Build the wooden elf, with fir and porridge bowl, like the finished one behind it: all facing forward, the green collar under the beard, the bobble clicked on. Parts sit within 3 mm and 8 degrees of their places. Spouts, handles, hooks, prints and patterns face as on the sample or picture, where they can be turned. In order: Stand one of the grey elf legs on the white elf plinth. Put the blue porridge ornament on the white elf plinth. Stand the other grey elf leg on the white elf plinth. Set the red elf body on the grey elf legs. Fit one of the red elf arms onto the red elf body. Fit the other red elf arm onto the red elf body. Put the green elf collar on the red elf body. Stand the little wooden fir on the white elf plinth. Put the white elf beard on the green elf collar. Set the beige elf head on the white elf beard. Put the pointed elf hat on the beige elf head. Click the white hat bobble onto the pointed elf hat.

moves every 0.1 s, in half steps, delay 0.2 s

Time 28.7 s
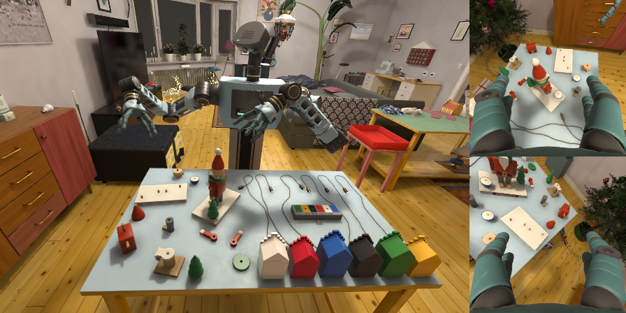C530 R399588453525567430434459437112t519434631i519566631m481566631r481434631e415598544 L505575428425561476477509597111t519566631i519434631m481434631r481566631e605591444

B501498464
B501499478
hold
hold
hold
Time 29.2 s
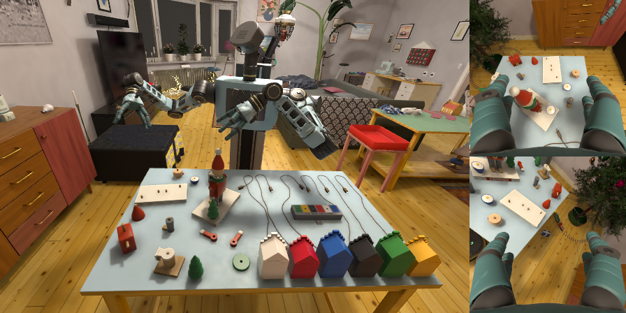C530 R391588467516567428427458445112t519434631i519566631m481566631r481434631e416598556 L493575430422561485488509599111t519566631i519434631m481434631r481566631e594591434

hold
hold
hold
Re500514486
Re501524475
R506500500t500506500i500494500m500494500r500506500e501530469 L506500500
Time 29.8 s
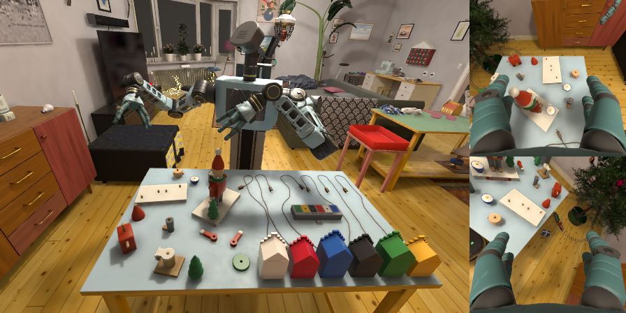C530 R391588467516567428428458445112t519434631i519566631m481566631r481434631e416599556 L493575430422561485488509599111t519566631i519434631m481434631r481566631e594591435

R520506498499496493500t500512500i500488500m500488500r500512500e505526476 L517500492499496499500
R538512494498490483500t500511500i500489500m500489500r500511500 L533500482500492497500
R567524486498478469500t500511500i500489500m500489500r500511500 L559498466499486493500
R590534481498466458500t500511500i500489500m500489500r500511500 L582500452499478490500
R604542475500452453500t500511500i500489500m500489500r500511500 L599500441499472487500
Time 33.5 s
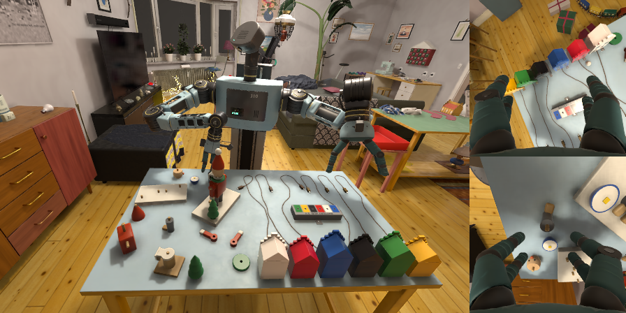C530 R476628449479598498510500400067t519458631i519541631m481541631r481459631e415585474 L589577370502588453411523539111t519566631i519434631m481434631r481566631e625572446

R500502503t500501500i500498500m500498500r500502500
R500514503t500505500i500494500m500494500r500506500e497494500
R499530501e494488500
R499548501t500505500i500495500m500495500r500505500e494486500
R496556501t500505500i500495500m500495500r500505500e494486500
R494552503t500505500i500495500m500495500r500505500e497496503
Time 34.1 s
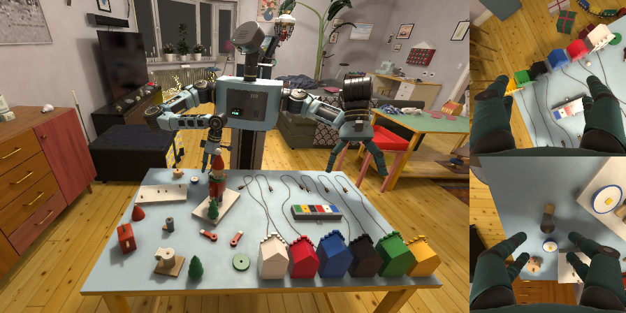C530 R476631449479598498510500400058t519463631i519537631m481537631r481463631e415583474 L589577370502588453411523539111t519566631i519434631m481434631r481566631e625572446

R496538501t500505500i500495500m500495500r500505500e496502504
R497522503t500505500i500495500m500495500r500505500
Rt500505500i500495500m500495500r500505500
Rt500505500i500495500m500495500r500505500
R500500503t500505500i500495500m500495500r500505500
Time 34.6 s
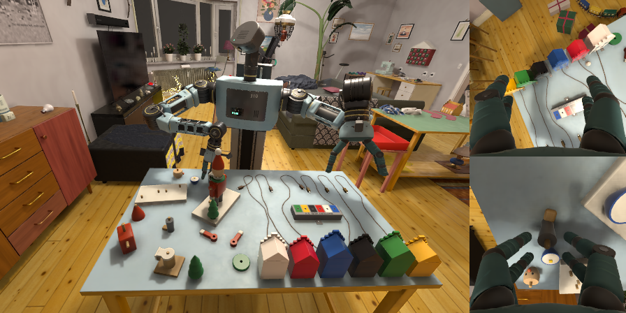C530 R475640449479598498510500400044t519470631i519530631m481530631r481470631e414583474 L589577370502588453411523539111t519566631i519434631m481434631r481566631e625572446

Rt500505500i500495500m500495500r500505500
Rt500505500i500495500m500495500r500505500
Rt500505500i500495500m500495500r500505500
Rt500505500i500495500m500495500r500505500
Rt500505500i500496500m500496500r500504500
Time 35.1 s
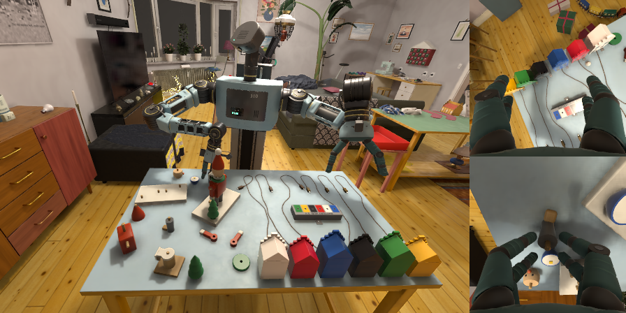C530 R475641449479598498510500400029t519478631i519523631m481523631r481477631e414583474 L589577370502588453411523539111t519566631i519434631m481434631r481566631e625572446

Rt500505500i500496500m500496500r500504500
Rt500500499i500501500m500496500r500504500
Rt500499499m500496500r500504500
Rm500496500r500504500
Ri500499500m500496500r500504500
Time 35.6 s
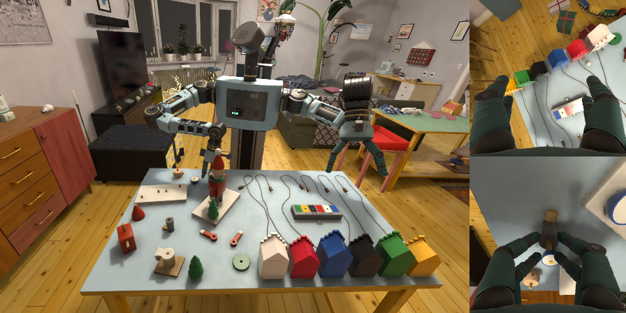C530 R475641449479598498510500400024t519481631i519521631m481517631r481483631e414583474 L589577370502588453411523539111t519566631i519434631m481434631r481566631e625572446

Rm500496500r500504500
Rt500499500m500496500r500504500
Rm500496500r500504500
Rm500496500r500504500
Rm500496500r500504500
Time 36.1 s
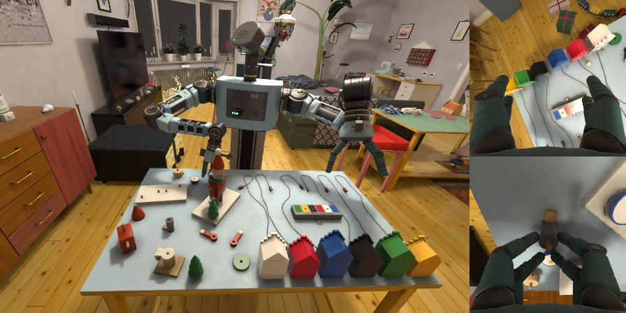C530 R475641449479598498510500400025t519480631i519521631m481511631r481489631e414583474 L589577370502588453411523539111t519566631i519434631m481434631r481566631e625572446

Rm500496500r500504500
Rm500496500r500504500
R499498501t500511496i500481493m500484492r500516492
R499486501t500504500i500495500m500497500r500503500
R499472501t500504499i500492497m500491496r500509496
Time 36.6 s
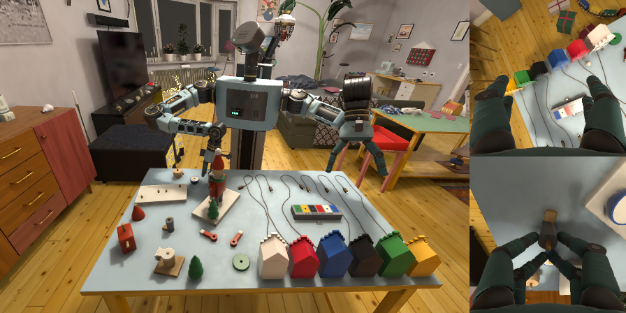C530 R475641449479598498510500400024t519480631i519520631m481507631r481493631e414583474 L589577370502588453411523539111t519566631i519434631m481434631r481566631e625572446

R500462503t500516493i500474488m500475484r500525484
R500460503t500527486i500460474m500462469r500538469e497474491
R500472503t500529484i500458470m500460464r500540464e500476492
Ri500457470
hold
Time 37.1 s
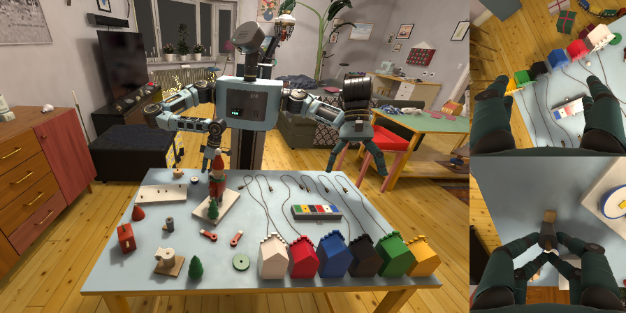C530 R475635449479598498510500400019t519483629i519518631m481505630r481495630e414580473 L589577370502588453411523539111t519566631i519434631m481434631r481566631e625572446

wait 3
R499500501
hold
hold
R490490496500496500500
R483478488500490500500
R468474478500472500500
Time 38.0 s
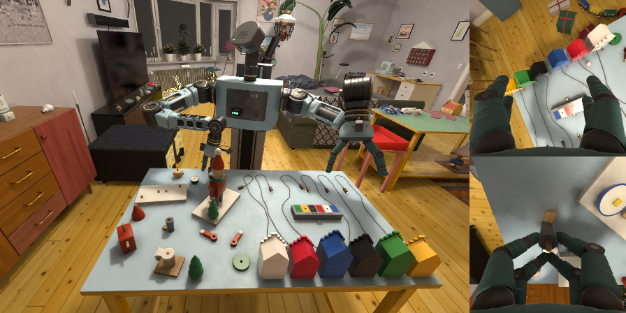C530 R475633449479598498510500401018t519483629i519518631m481505630r481495630e413579473 L589577370502588453411523539111t519566631i519434631m481434631r481566631e625572446

R457478469499454499500
R448484463499438499500
R444488462499430499500
R447490465499426499500
R450490465499426499500
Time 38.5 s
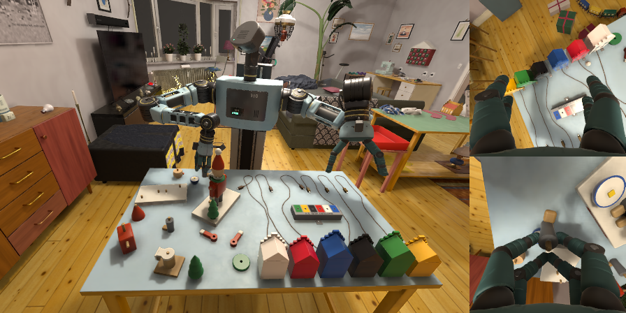C530 R466629442482598491542500409018t519483629i519518631m481505630r481495630e407574479 L589577370502588453411523539111t519566631i519434631m481434631r481566631e625572446

R451492466497426500500
R451492466499426501500
R453494468500426500500
R454494466500426500500
R454494466499426499500e482482536
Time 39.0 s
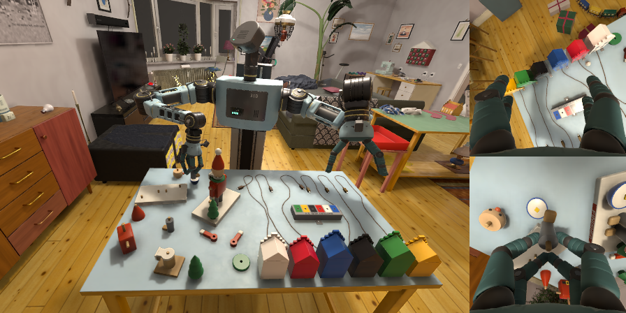C530 R456628434490598483583499445018t519483629i519518631m481505630r481495630e400571489 L589577370502588453411523539111t519566631i519434631m481434631r481566631e625572446

R454492466499426499500
R451492466499426499500
R450494465500426500500
R447496462500428500500
R446498461500430500500
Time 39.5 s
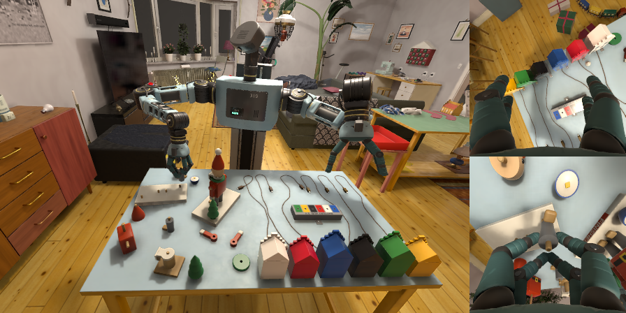C530 R446627426502598481600497496018t519483629i519518631m481505630r481495630e397568496 L589577370502588453411523539111t519566631i519434631m481434631r481566631e625572446

R449506461500438500500
R454514466500450500500
R469524477500468500500
R485528490
R493522498
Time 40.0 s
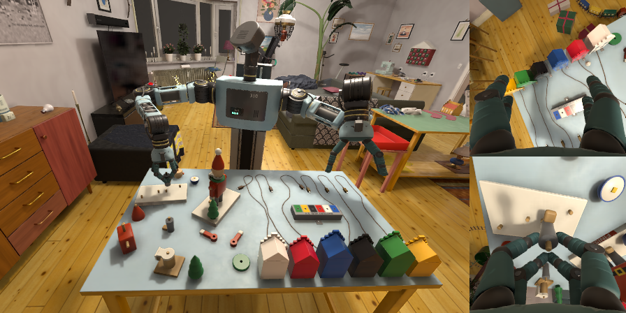C530 R436629418510598484593497537018t519483629i519518631m481505630r481495630e397568496 L589577370503588453411523539111t519566631i519434631m481434631r481566631e625572446

hold
R500502503
hold
hold
hold
Rt500527486i500457469
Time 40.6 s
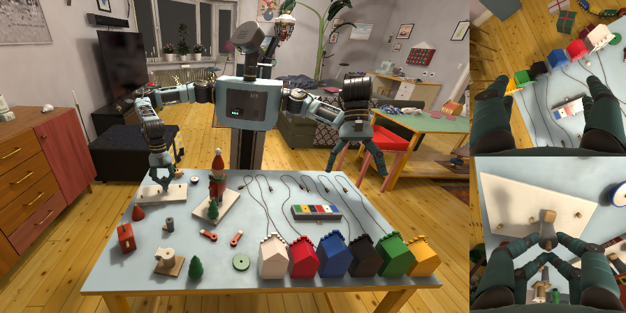C530 R436632418510598484592497539018t519483629i519518631m481505630r481495630e398569496 L589577370503588453411523539111t519566631i519434631m481434631r481566631e625572446

R501498501
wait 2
R501500501
R503504500
R501510501
R501514501
R500518503
R500522503
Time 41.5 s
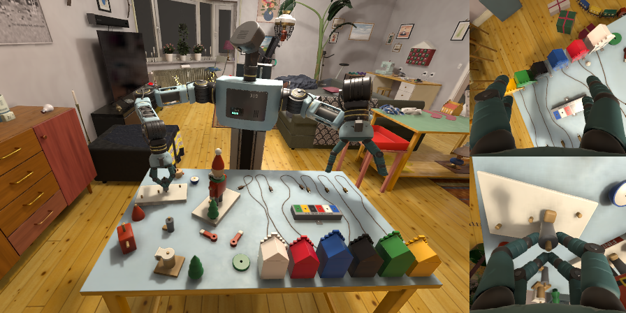C530 R436633417510598484592497539018t519483629i519518631m481505630r481495630e398570495 L589577370503588453411523539111t519566631i519434631m481434631r481566631e625572446

R501524501
R500522500
hold
hold
R501504501
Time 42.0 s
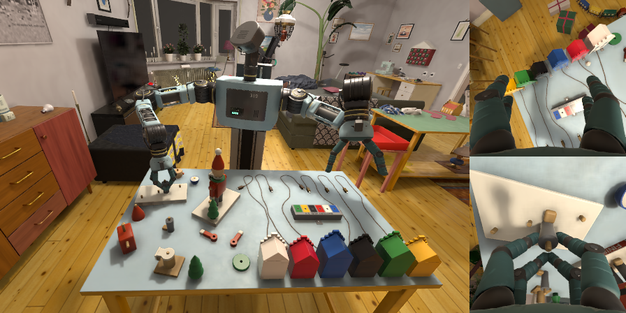C530 R436636418510598484592497539018t519483629i519517630m481505630r481495630e398571495 L589577370502588453411523539111t519566631i519434631m481434631r481566631e625572446

R500500503
R500498503
R500498503499500499500
hold
hold
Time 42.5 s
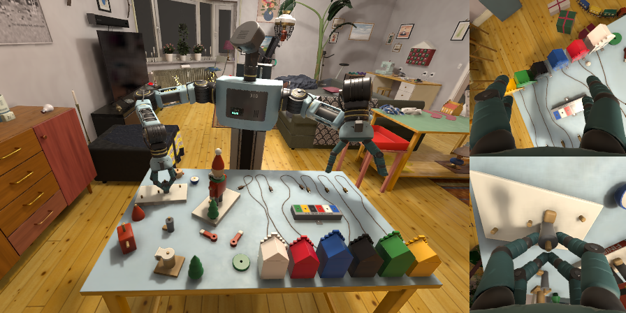C530 R436636417510598484592497539018t519483629i519517630m481505630r481495630e398571495 L589577370503588453411523539111t519566631i519434631m481434631r481566631e625572446

hold
Rt500521491i500465480m500468476r500532476
Rt500507498i500487496m500488494r500512494
Rt500499500i500501500m500501500r500499500
Rt500497500i500503500m500503500r500497500
Rt500495500i500504500m500505500r500495500
Rt500482501i500517500m500524500r500476500
Rt500476501i500524500m500532500r500468500
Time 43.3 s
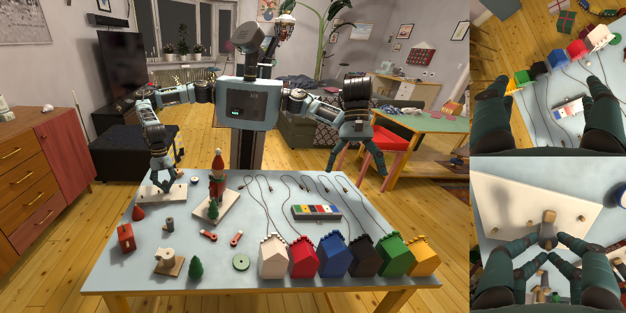C530 R436636418510598484592497539026t519479630i519521631m481508631r481492631e398571495 L589577370503588453411523539111t519566631i519434631m481434631r481566631e625572446

Rt500484501i500516500
Rt500495500
hold
R499496501t500501500
R500482503
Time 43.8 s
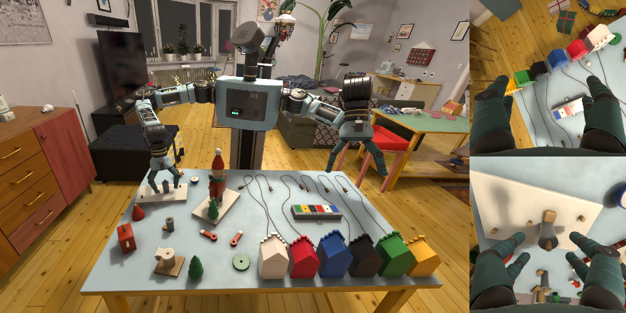C530 R436636418510598484592497539065t519460631i519540631m481539631r481461631e398571495 L589577370503588453411523539111t519566631i519434631m481434631r481566631e625572446

R501462507500498500500
R514438520501492501500
R527422537506484503500e496470504
R548430559508474506500
R565450574511464509500
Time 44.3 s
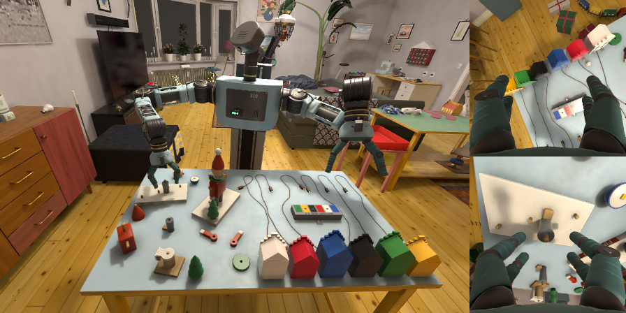C530 R438627420510598485591497542064t519460631i519540631m481540631r481460631e397568497 L589577370503588453411524539111t519566631i519434631m481434631r481566631e625572446

R573476582512458510500
R576496585514456512500
R574520584512456513500
R570542579512458513500
R557560565510466510500
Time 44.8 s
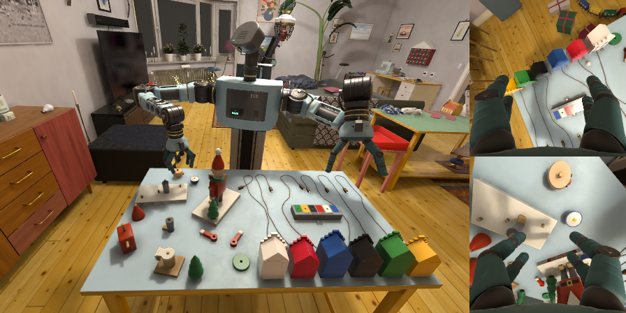C530 R452622437505600495575500566064t519460631i519540631m481540631r481460631e397566496 L589577370503588453411523539111t519566631i519434631m481434631r481566631e625572446

R541568546507474507500
R523560527
R511548514
R503528506 L500498503
hold
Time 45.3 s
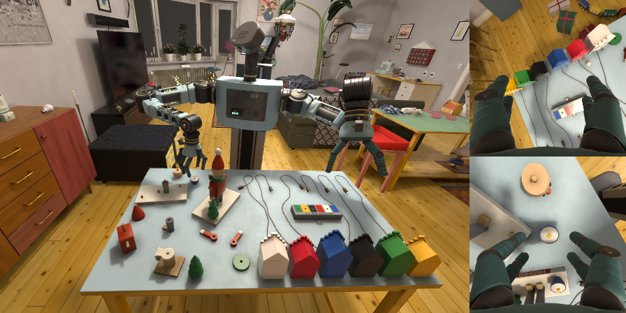C530 R460635446500600500563500578064t519460631i519540631m481540631r481460631e399571491 L589577370503588453411523539111t519566631i519434631m481434631r481566631e625572446

hold
hold
hold
R500520503t500512500i500488500m500488500r500512500
R500540503e504506493
R500550503t500512500i500488500m500488500r500512500e507514493
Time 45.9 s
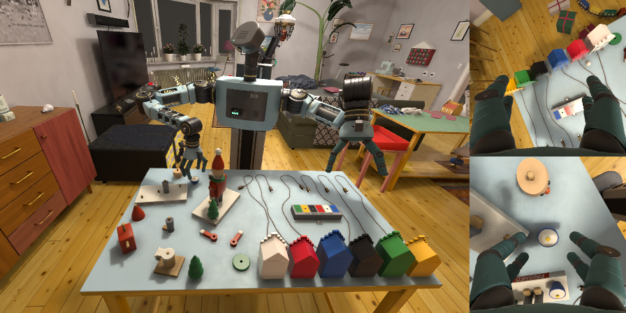C530 R460637446500600500563500578060t519463631i519538631m481538631r481462631e400572491 L589577370503588453411523539111t519566631i519434631m481434631r481566631e625572446

R500544500t500512500i500488500m500488500r500512500e506514494
R500528503t500508500e504508496
R500514503t500509498i500486497m500487497r500513497e503506497
Rt500504500i500495500m500496500r500504500
Rt500508497i500489496m500489496r500511496
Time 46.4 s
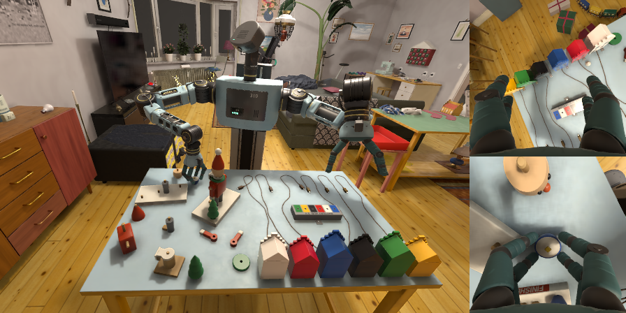C530 R460645446500600500563500578025t519480631i519521631m481521631r481479631e400574491 L589577370503588453411523539111t519566631i519434631m481434631r481566631e625572446

Rt500516494i500478491m500477491r500523491
Rt500514494i500479491m500478491r500521491
Rt500511496i500482493m500480493r500519493
Rt499510497i500483494m500482493r500517494
Rt499509497i500484494
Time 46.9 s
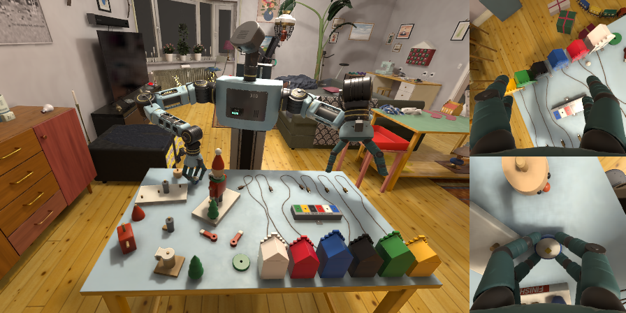C530 R460645446500600500563500578019t519483630i519518630m481519630r481481630e400574491 L589577370503588453411523539111t519566631i519434631m481434631r481566631e625572446

Ri500485494m500483494r500516494
hold
Rt500509497i500486495m500484494
Rt500508497r500515494
R499498501
R499486501
R499472501
R500462503
R500462503
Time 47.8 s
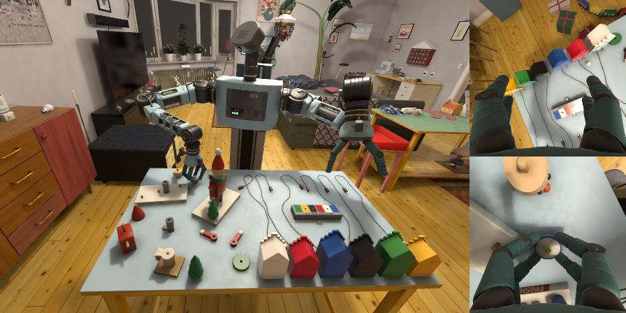C530 R460643446500600500563500578020t519483630i519518630m481519630r481481630e400573491 L589577370503588453411523539111t519566631i519434631m481434631r481566631e625572446

R501472501
hold
hold
hold
hold
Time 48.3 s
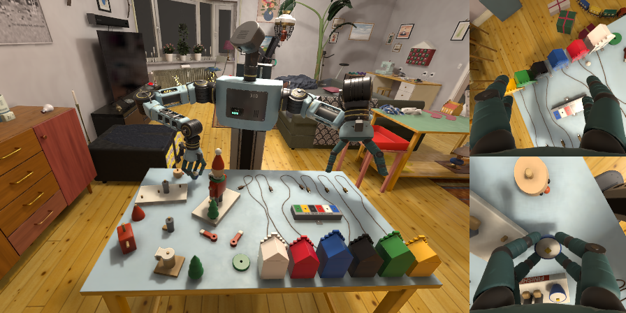C530 R460638446500600500563500578020t519483630i519518630m481519630r481481630e400572491 L589577370503588453411523539111t519566631i519434631m481434631r481566631e625572446

R496488498500504500500
R492476494500512500500
R486472488500530500500
R482476481500550500500
R481484480500566500500
R479486478500574500500t499509497i501485494m501483493r501517493
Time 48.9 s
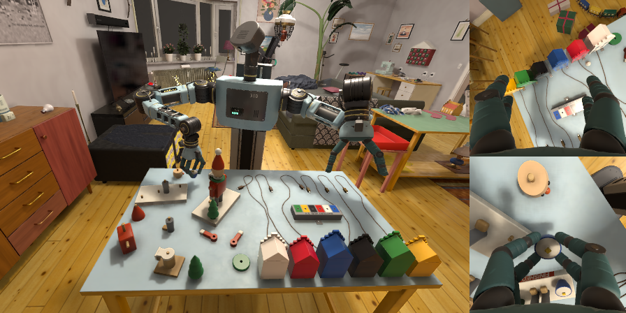C530 R459635444500600500573500568020t519483630i519518630m481519630r481481630e399571492 L589577370502588453411523539111t519566631i519434631m481434631r481566631e625572446

R479490478499576499500t499510496i501483493m501480492r501519492
R479490481499576499500t499512496i501480492m501478491r501521491e500492500
R479492481497576500500t499513495i501479491m501477490r501523490
R479492481497576500500i501479491m501477490r501522490
R481492480497576500500i501479491m501477490r501522490
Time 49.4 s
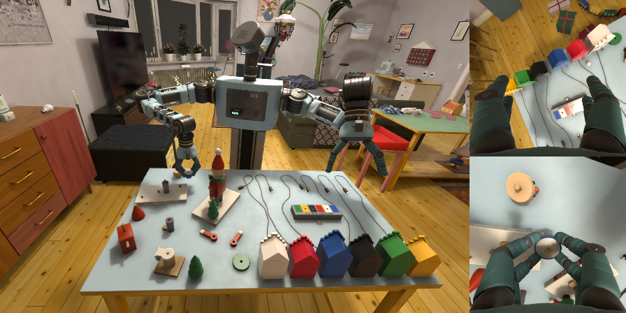C530 R454632439500600500598500519019t519483630i519518630m481519630r481481630e399570492 L589577370503588453411523539111t519566631i519434631m481434631r481566631e625572446

R479494478499576499500
R479496478500574500500
R478498477500572500500t499512496i501480491m501477490r501522491
R479502478499564501500
R481510480497552500500
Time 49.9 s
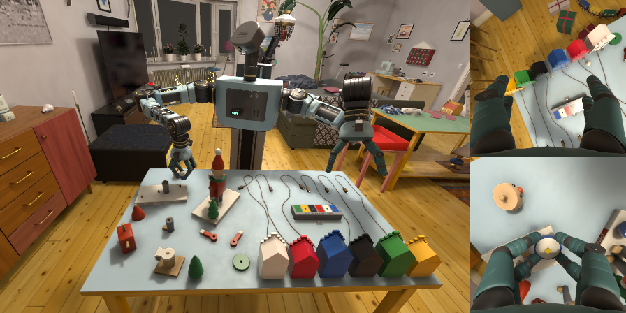C530 R450631434500600499593500464019t519483630i519518630m481519630r481481630e399570492 L589577370503588453411523539111t519566631i519434631m481434631r481566631e625572446

R485522487497534500500
R492528494t499510497i501484494m501481492r501518493
R496522498t499507498i501487496m501485494r501515495
R500510500500500500500i501487496m501485495r501515495
Ri501487495m501485494r501515494
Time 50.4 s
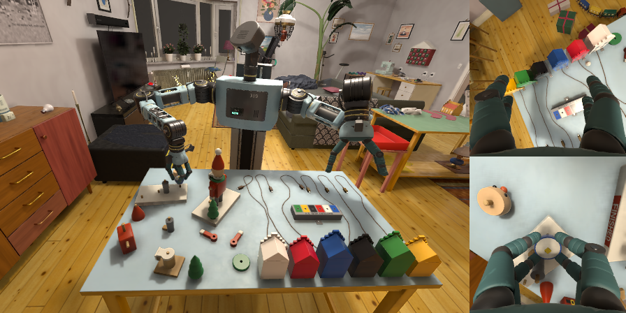C530 R447635431500600498582499442020t519482630i519518630m481519630r481481630e399572492 L589577370503588453411523539111t519566631i519434631m481434631r481566631e625572446

R501500501i501487495m501485494r501515494
Ri501488496m501485495r501515495
Ri501488496m501486495r501514495
R500500503t499513495i501480491m501477490r501522490
R500504503t499518492i501473486m501471485r501529485
R500508503503500500500i501472486m501470485r501529485
R500512503i501473487m501470485r501530485
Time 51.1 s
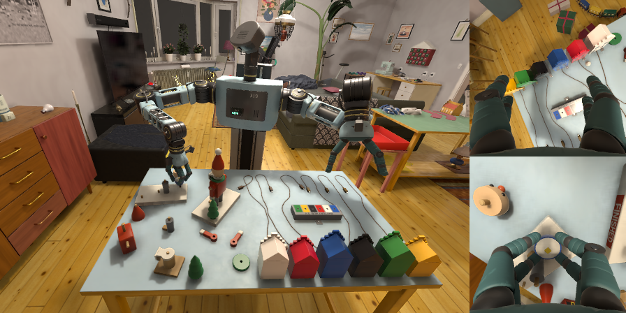C530 R447636431500600498582499443018t519483630i519518630m481519630r481481630e400572491 L589577370503588453411523539111t519566631i519434631m481434631r481566631e625572446

R500516503t499517493i501472486m501469484r501530484
R499518501i501472486m501469484r501530484
R500520503i501472486m501469484r501530484
R500524503t499520491i501468482m501466480r501534481
R500522503t499523489i501465479m501462476r501537477e502500496
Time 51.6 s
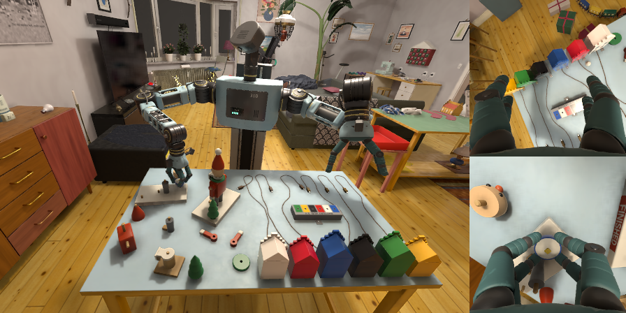C530 R447639431499600499582500443017t519484630i519517630m481518630r481482630e400573491 L589577370502588453411523539111t519566631i519434631m481434631r481566631e625572446

Rt499526487i501462475m501460473r501541473
R500506503i501462475m501460473r501540473
R500500503t498524488i501463476m501461474r501540474
R500498503500500500500i501464477m501461475r501539475
Rt498523488i501464477m501462475r501539475
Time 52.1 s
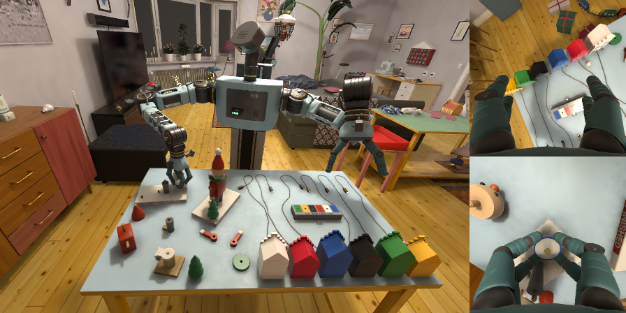C530 R447641431499600499582500443015t520485629i519516629m481517629r481482630e400573490 L589577370502588453411523539111t519566631i519434631m481434631r481566631e625572446

Rt498523487m500463477r500538476
Rt498519491i500470483m500469483r500532483
Rt498515493i500475487m500474487r500527487
Rm500473487
Rt499515493m500474487
R499498501t499506497i500485493m500484493r500517493
Rt499488502i500507501m500506501r500495501
Rt499476502i500523502m500522502r500479501
Rt499474501i500526501m500525501r500477500
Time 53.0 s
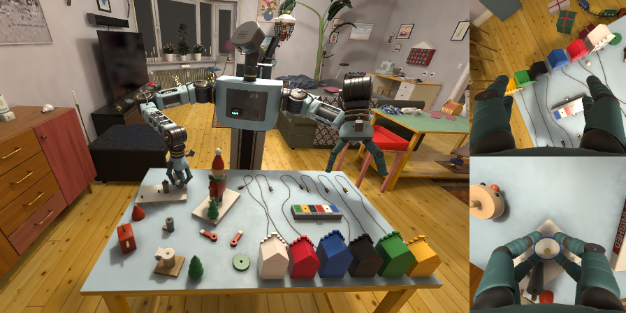C530 R447641431499600499582500443025t520478630i519519630m481520630r481478630e400573490 L589577370503588453411523539111t519566631i519434631m481434631r481566631e625572446

Rt499483500i500522500r500480500
Rt499494500i500510500m500509500r500491500
Ri500503500
R500496503t500501500i500499500
R500484503i500499500r500501500
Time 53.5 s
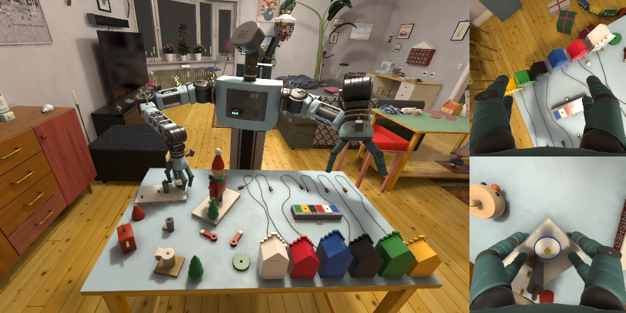C530 R447641431499600499582500443069t518457631i519543631m481542631r481458631e400573490 L589577370503588453411523539111t519566631i519434631m481434631r481566631e625572446

R501464501m500499500
R502436496496492501500
R502416484491484505500
R504414455486476508500
R506424425483470511500
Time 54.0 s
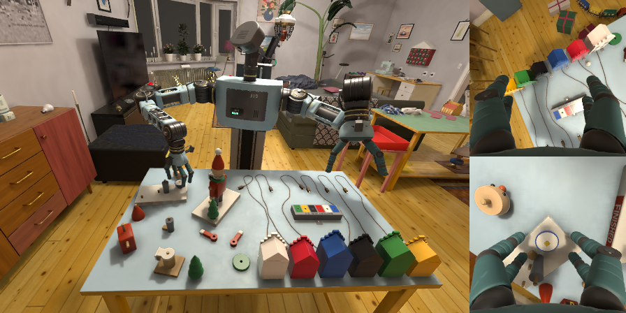C530 R447632430499600497584499446068t519458631i519542631m481542631r481458631e400570491 L589577370503588453411523539111t519566631i519434631m481434631r481566631e625572446

R506448403480466511500
R508468393479464509500
R508484390476464509500e535494444
R507494388476464509500e534498451
R507498386474462508500e536500451
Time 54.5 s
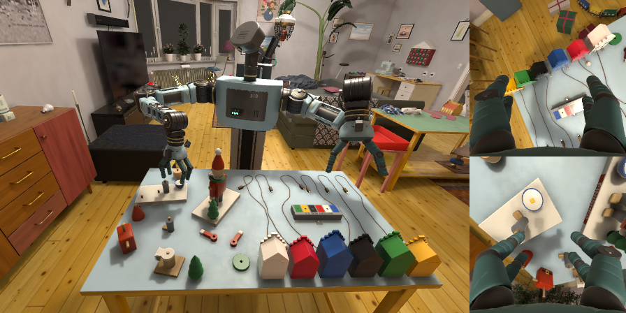C530 R449621410494598483595500468068t519458631i519542631m481542631r481458631e405567481 L589577370503588453411524539111t519566631i519434631m481434631r481566631e625572446

R507500383474462505500e539502451
R507504383476466504500
R507508386476468504500
R505520404480476502500
R503532425484482501500
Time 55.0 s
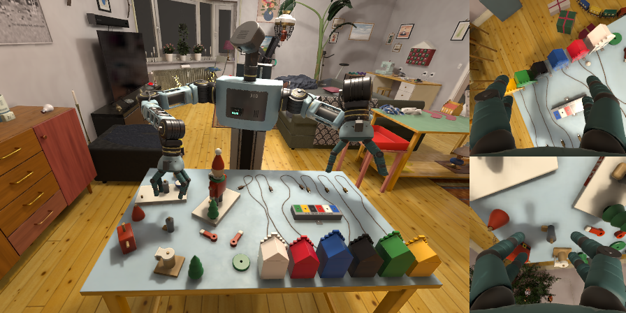C530 R451621385498594466600500493068t519458631i519542631m481542631r481458631e414568470 L589577370503588453411524539111t519566631i519434631m481434631r481566631e625572446

R500536453
R499536476494496500500
R499524493
hold
hold
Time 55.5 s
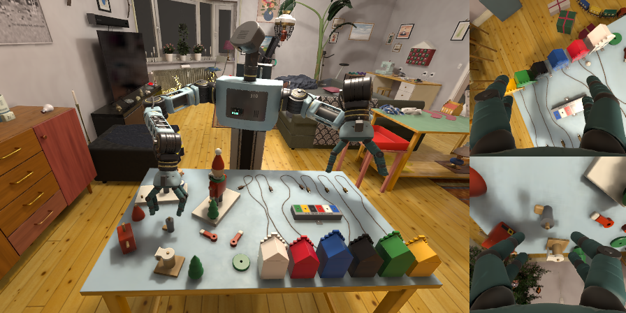C530 R451628374500592460600500501068t519458631i519542631m481542631r481458631e419571466 L589577370503588453411523539111t519566631i519434631m481434631r481566631e625572446

hold
hold
R499514499t500505500i500495500m500495500r500505500
R499530496
R500546494t500505500i500495500r500505500
R500554494t500505500i500495500m500495500r500505500
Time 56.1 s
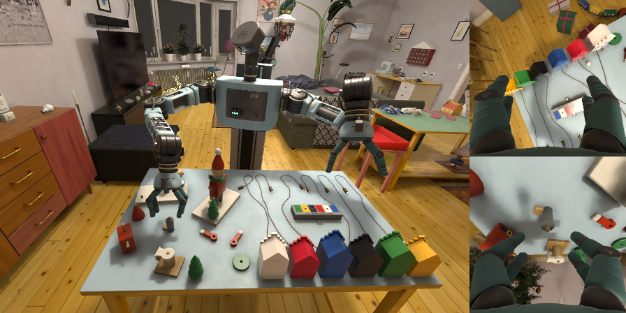C530 R451629374500591460600500501063t519461631i519540631m481540631r481460631e420573466 L589577370502588453411523539111t519566631i519434631m481434631r481566631e625572446

R499550496t500505500i500495500m500495500r500505500
R499536496t500505500i500495500m500495500r500505500
R500520500t500505500i500495500m500495500r500505500
R499508501t500505500i500495500m500495500r500505500
Rt500505500i500495500m500495500r500505500
